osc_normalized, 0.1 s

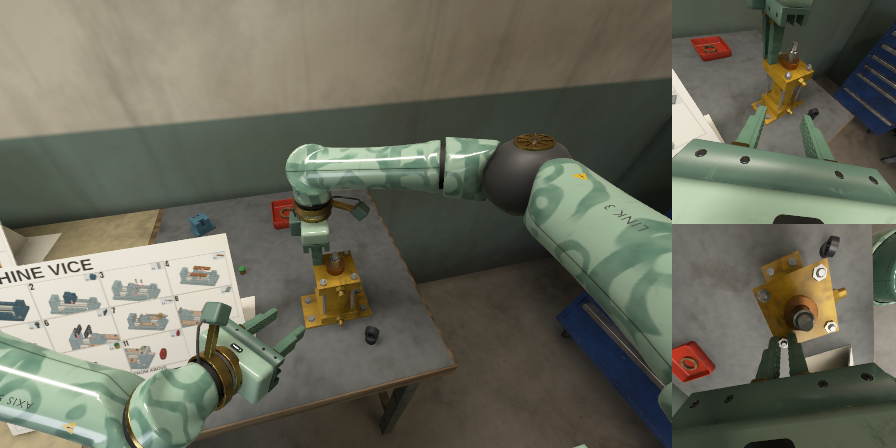R 512 -65 162, -1 0 -100, -99 12 1, 12. L 368 16 173, 62 -62 -48, -71 -71 0, 48. Base. Head -13 44. Camera 127 -18 621, 71 -16 -69, -22 -98 0

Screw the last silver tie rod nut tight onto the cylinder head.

[0.000, 0.000, 0.000, 0.003, 0.001, -0.349, 0.87, 0.000, 0.000, 0.000, 0.000, 0.000, 0.000, 0.13, 0.000, 0.000, 0.000, 0.000, 0.000]
